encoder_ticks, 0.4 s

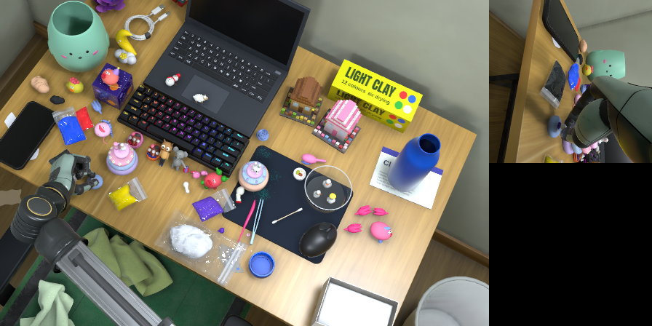R joints 14 89 196 196 128 71 -159, 820 -364 34, -43 -51 -74, 76 -65 0, 0, tips 15 36 124, 16 54 125, 6 44 73, -10 40 64. Torso joints 456. Camera 362 15 1470, 12 -37 -92, -88 -47 8
2213,3055,196,196,3507,2857,238,0,15,36,124,16,54,125,6,44,73,-10,40,64,456

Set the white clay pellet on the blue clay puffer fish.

2214,3048,196,196,3506,2851,243,0,15,37,123,17,54,125,6,44,73,-10,40,64,456
